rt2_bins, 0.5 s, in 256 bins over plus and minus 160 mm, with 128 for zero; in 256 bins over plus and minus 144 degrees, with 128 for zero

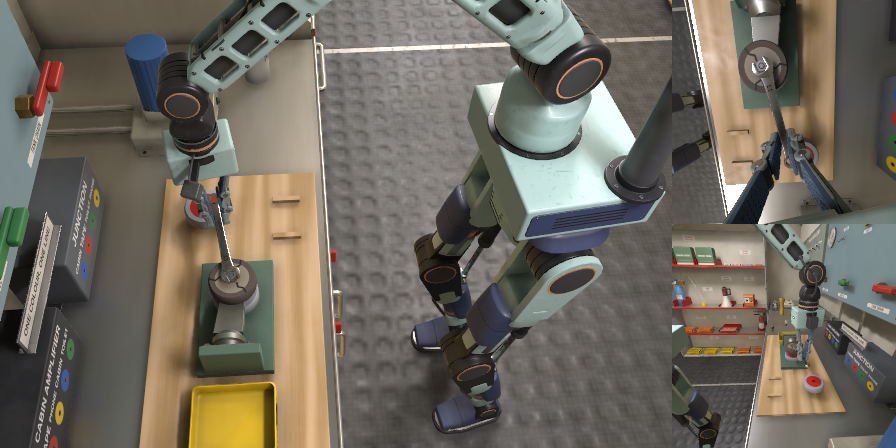R 555 20 115, -1 0 -100, 100 9 -1, 12. Base. Camera 480 681 1010, -10 -56 -82, -98 18 0

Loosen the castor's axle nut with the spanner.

0 149 133 128 128 128 140 255 128 128 128
